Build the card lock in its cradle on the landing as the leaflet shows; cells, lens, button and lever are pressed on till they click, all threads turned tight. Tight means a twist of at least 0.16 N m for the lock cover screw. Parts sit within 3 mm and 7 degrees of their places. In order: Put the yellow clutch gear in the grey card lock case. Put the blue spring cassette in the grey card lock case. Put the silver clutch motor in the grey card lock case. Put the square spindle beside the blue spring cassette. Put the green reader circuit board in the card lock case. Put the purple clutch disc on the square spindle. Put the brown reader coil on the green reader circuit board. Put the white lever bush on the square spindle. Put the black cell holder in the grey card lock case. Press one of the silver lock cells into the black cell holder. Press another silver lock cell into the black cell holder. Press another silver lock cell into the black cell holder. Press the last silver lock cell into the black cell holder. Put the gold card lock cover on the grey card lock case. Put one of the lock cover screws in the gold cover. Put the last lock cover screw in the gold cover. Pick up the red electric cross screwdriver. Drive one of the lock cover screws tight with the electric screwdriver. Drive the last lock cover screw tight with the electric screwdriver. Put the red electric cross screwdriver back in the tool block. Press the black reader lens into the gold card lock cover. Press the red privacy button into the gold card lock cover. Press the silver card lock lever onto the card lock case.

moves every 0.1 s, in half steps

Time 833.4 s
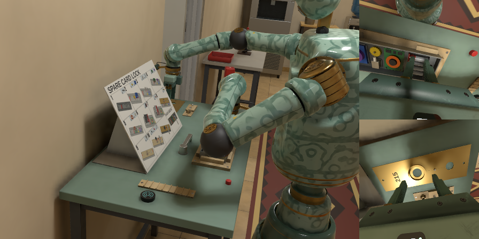C522 R504644655500600500524500597065e573566653 L553643546500600500474500403024e536607478

hold
L503504501
L503508501
L500510500
L499510498
L499512498
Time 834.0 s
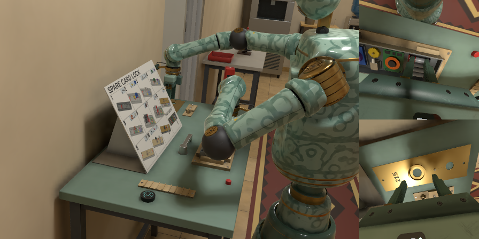C522 R504644655500600500524500597065e573566653 L553645547500600500474500403024e538608478

L502512499
L502514499e513518500
L500516500
L500516500
L499520498
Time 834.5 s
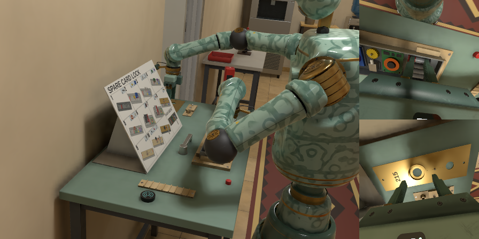C522 R504643655500600500524500597065e573566653 L553646547499600500474500403024e539610478

L499522498
hold
hold
L499504498
L499486496500500500500
L489474487
